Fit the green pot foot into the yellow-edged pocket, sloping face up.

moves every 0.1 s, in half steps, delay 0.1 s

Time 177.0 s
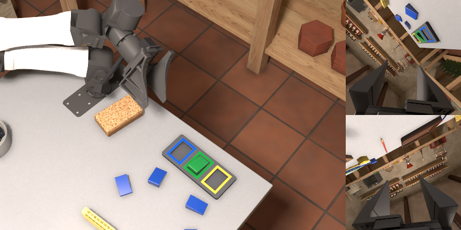C558 R392746288584520449555472579075 L487746412560527425548564561075

hold
L504500495501498509500
L513500490504496523500
L525500482509490542500
L536500476514486562500
L541506469516482573500
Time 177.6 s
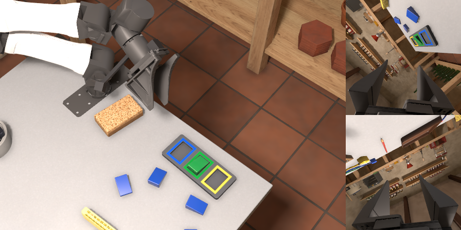C558 R392746288584520449555472579075 L490746409556540427534569564075

L544510466518482578496
L542516465520482579500
L543516463520482579494
L540518464519480581500
L540518464517480580494
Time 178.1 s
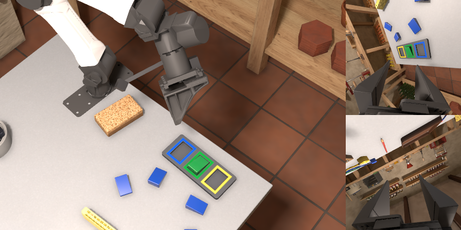C558 R392746288584520449555472579075 L499748401527576441481564574065

L538522466518482578500
L536526465520482579494
L528530464517482580500
L524534462517482580500
L516540466514484572500
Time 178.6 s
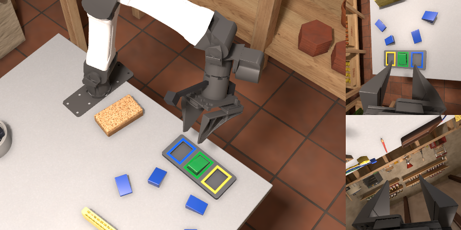C558 R392746288584520449555472579075 L507753393481587454440527575053

L510546470511488558500
L505546476508492540500
L500540483505494524500
L498528488503496514500
hold
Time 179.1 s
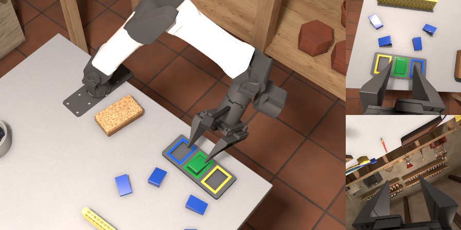C558 R392746288584520449555472579075 L509763387454579459430497572053

L500506496
hold
hold
L500512496497496501500
L497532490496494500500
L496542488496494500500
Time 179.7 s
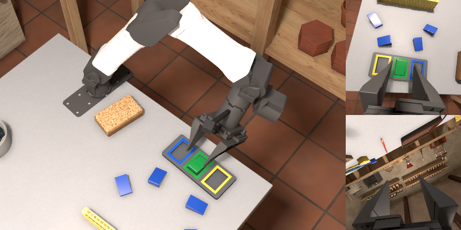C558 R392746288584520449555472579075 L509765387453578458429496571053

L496542488
L496532490497496501500
L497522492
L498514495
hold
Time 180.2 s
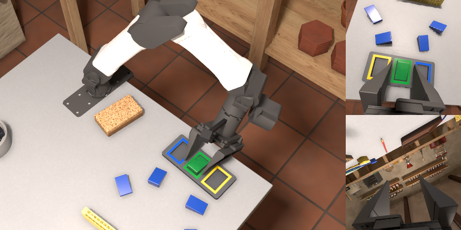C558 R392746288584520449555472579075 L508773385455577456428497569053

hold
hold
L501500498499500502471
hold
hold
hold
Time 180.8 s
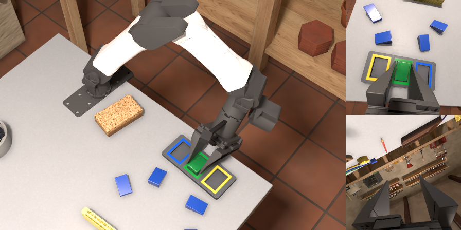C558 R392746288584520449555472579075 L508773385454577456428497569029

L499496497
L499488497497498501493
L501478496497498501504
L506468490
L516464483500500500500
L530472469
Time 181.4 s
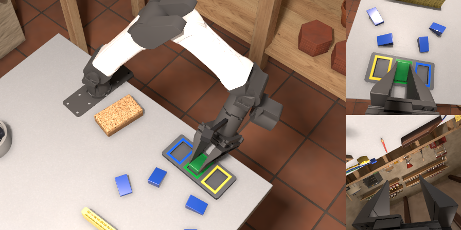C558 R392746288584520449555472579075 L509770384455577455428498569029

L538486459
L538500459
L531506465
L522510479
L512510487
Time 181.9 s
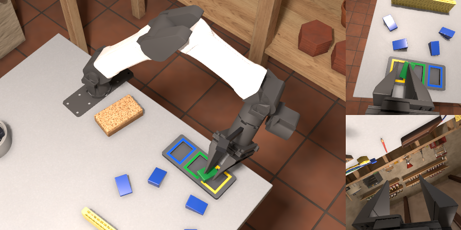C558 R392746288584520449555472579075 L517768376455578456428498569023

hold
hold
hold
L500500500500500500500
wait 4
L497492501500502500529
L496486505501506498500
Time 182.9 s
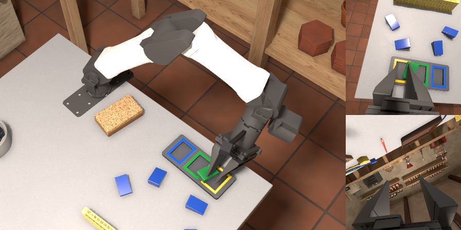C558 R392746288584520449555472579075 L518769376455578456428498569025

L490484513503514497500
L484488519507524494500
L479498520507526494500
L477512519506524496500
L482520512505516498500
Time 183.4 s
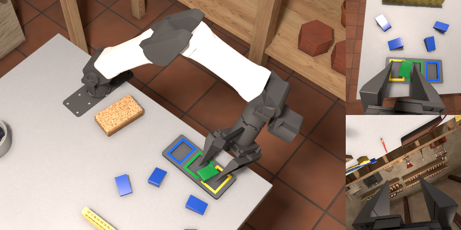C558 R392746288584520449555472579075 L515767379452580465438498578052

L487522506
L493522501
L496520500
L497514501
L498512499
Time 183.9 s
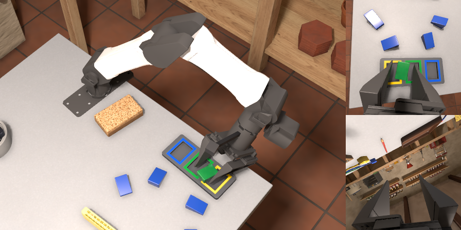C558 R392746288584520449555472579075 L513771379451581468442497581052

hold
hold
hold
L499504502501500498472
hold
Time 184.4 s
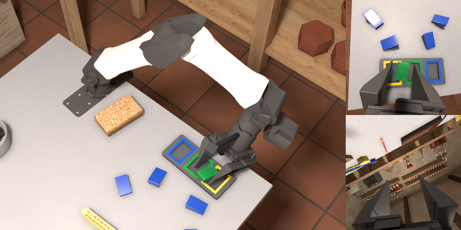C558 R392746288584520449555472579075 L512772379451581468442497581048

L502502501
hold
L503496499
L500486500500500500493
L503480497500496500504
L510476491500486500500
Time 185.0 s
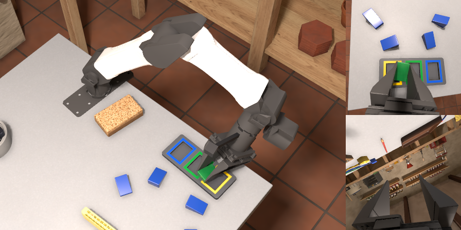C558 R392746288584520449555472579075 L513772379451581468442497581029

L519482484500478500500
L521488480499474502500
L521496480499476502500
L518500483497482501500
L513502488497488501500
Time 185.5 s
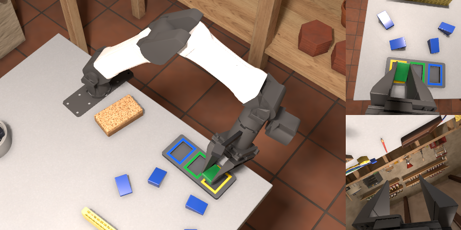C558 R392746288584520449555472579075 L516769377456581462431496572029

hold
hold
hold
L501502498
L501506498
L503510497
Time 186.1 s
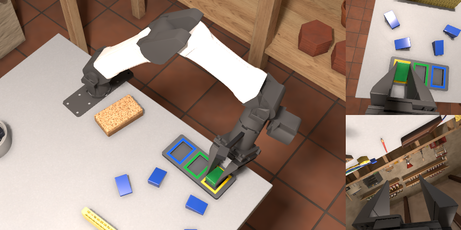C558 R392746288584520449555472579075 L518770376458581460428497569029

L503512497498496499500
L501510498
L501508498
L503504499
L503504499
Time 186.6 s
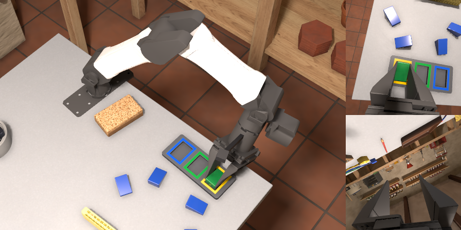C558 R392746288584520449555472579075 L518773376459581459427497568029

L501508498
L499510497499500502500
L501508498
L501506498
hold
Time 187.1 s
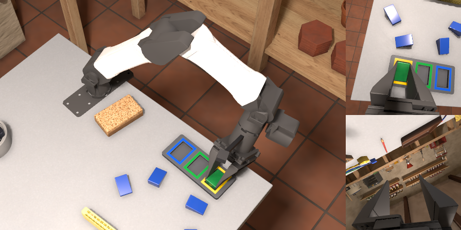C558 R392746288584520449555472579075 L518774376459581459427497568029

hold
L503502499500500500510
L503498499500500500507
hold
L500496500500500500510
L499484502
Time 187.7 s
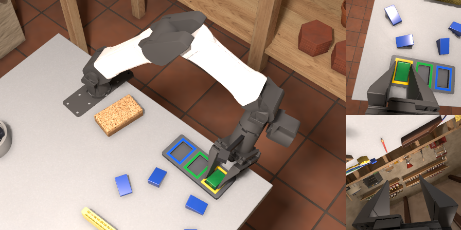C558 R392746288584520449555472579075 L518774375459581459427497568036

L499464504500500500535
L492434514
L486414529500500500500
L479416547
L474434559
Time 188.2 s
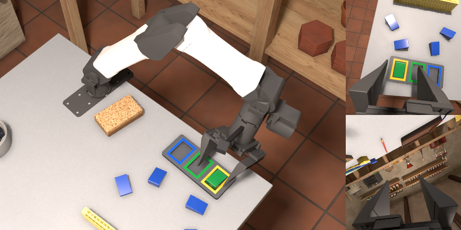C558 R392746288584520449555472579075 L517764378459581459427497568075

L473454556
L478470545
L485484526
L492494514
hold
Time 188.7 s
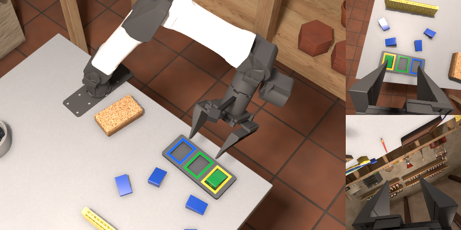C558 R392746288584520449555472579075 L512753388459581458427497568075

hold
hold
hold
hold
hold
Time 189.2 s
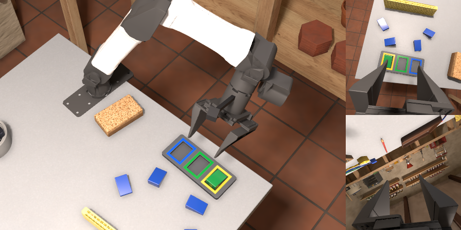C558 R392746288584520449555472579075 L512753388459581458426497568075

hold
hold
hold
hold
hold
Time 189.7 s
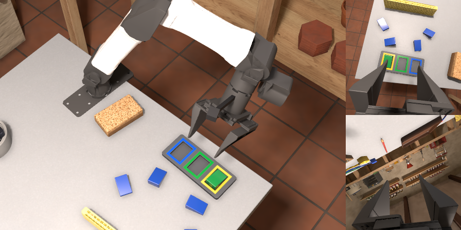C558 R392746288584520449555472579075 L512753388459581458426497568075

done
